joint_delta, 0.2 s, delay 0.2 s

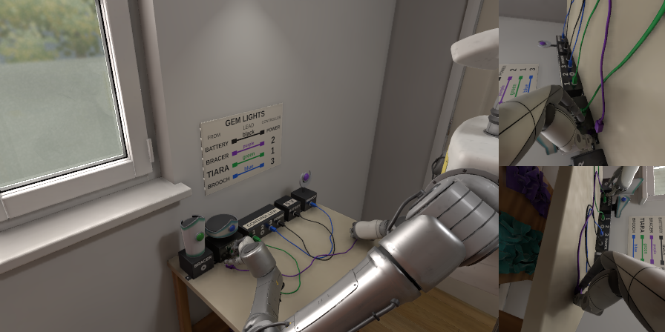R joints 16 60 -92 122 -44 -84 55, 388 -312 13, 45 -65 -62, 82 57 1, 0, tips 17 39 134, 17 62 136, 7 47 71, -11 45 62. L joints 30 41 -65 97 -11 -30 2, 663 124 43, 77 17 -61, -21 98 0, 16, tips 15 -28 134, 16 -74 135, 7 -47 80, -11 -43 71. Torso joints 803. Base. Camera 68 752 777, 58 -71 -41, -78 -63 -1

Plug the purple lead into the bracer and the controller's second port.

R500501500498505501500500t502533484i507463480m500501497r500501498 L495493504494493496502500t501500500i500500500m500500500r500500500 B500500500
